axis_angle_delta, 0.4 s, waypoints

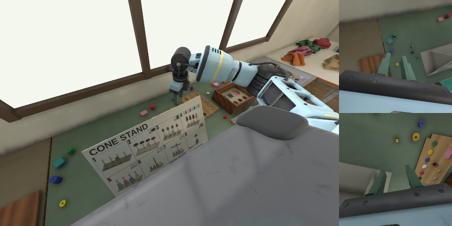R 514 -304 951, 0 -1 -100, 49 -87 1, 48. L 416 346 1124, 46 -21 -86, -43 -90 0, 26. Base. Head -30 50. Camera 153 -39 1362, 56 -32 -77, -50 -87 0

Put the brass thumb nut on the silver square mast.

right position: 0.0 0.1 0.0
left position: 0.1 0.1 0.0
base: 0.2 -5.0 0.0
head: 0.1 0.0
